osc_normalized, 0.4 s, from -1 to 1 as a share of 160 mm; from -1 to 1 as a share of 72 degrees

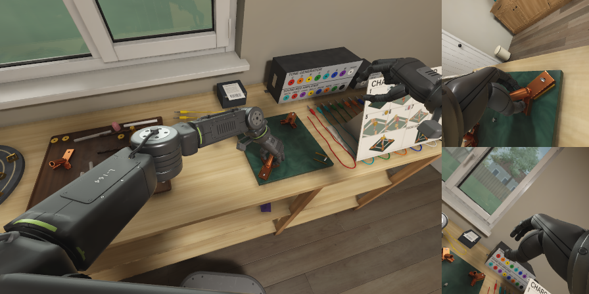R 511 -290 371, 58 27 -76, 69 32 64, 28, tips 13 19 105, 20 59 105, 5 60 105, -8 34 55, -18 33 50. L 530 -144 48, 13 -5 -99, 35 94 0, 23, tips 13 -22 104, 20 -58 105, 5 -57 104, -8 -34 49, -18 -33 45. Base. Head 4 52. Camera 128 3 624, 61 5 -79, 7 -100 0

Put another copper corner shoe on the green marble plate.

[0.000, 0.000, 0.000, 0.000, 0.000, 0.000, 0.30, 0.000, 0.000, 0.000, 0.000, 0.000, 0.000, 0.000, 0.000, 0.000, 0.000, 0.000, 0.000, 0.000, 0.000, 0.000, -0.033, 0.096, 0.311, -0.002, 0.003, 0.038, 0.27, -0.002, 0.035, 0.003, 0.000, -0.029, 0.003, 0.000, -0.039, 0.006, 0.001, 0.000, 0.016, 0.002, 0.003, 0.009, 0.000, 0.000, 0.000, 0.000, 0.000]
